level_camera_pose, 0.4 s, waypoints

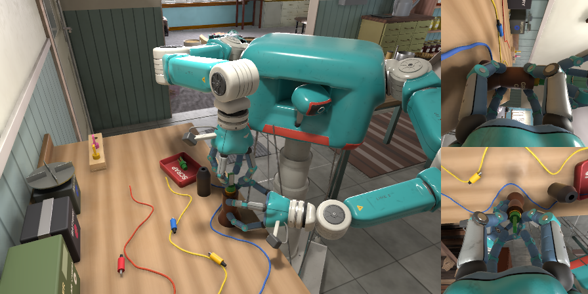R 25 390 503, 0 100 -2, 46 1 89, 35, tips 0 -24 122, 24 0 123, 0 24 122, -24 0 122. L 33 467 500, -95 7 31, -27 -69 -67, 44, tips 0 29 122, 28 0 123, 0 -28 123, -32 0 122. Base. Camera 521, 0 53 85, 100 -1 0
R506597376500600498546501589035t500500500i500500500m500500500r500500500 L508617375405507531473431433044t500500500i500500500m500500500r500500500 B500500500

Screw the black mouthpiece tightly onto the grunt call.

R502590382500600499534501594059t500488501i512500501m500512501r488500501 L508617375405507531473430433029t501470484i456492468m508546462r541490475
